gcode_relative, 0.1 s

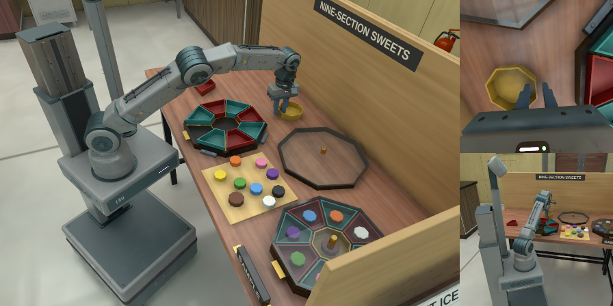R 389 571 25, 0 0 -100, -51 -86 0, 25. Base. Camera 914 -368 790, -46 56 -69, 75 66 3

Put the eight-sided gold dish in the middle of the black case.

G91 G1 X0.1 Y-0.8 Z0.4 A0.0 B0.0 C0.0 S0.0
